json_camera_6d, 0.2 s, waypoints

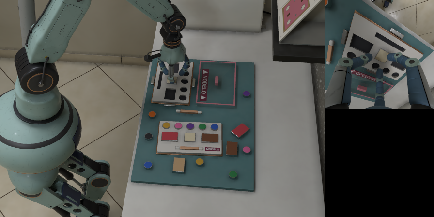R 37 -119 1900, 3 66 75, 12 -75 65, 41, tips 0 -28 146, 25 15 147, -26 15 146. Base. Camera 1408, -3 -66 -75
{"arm": {"position": [0.037, -0.119, 1.900], "rotation": [-0.992, -0.073, 0.106, 0.125, -0.748, 0.652], "gripper": 0.041, "thumb": [0.000, -0.028, 0.146], "index": [0.025, 0.015, 0.147], "middle": [-0.026, 0.015, 0.146]}, "base": [0.000, 0.000, 0.000]}

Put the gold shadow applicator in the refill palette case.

{"arm": {"position": [0.052, -0.097, 1.864], "rotation": [-0.992, -0.074, 0.105, 0.124, -0.748, 0.652], "gripper": 0.035, "thumb": [0.000, -0.024, 0.146], "index": [0.021, 0.012, 0.147], "middle": [-0.022, 0.013, 0.146]}, "base": [0.000, 0.000, 0.000]}
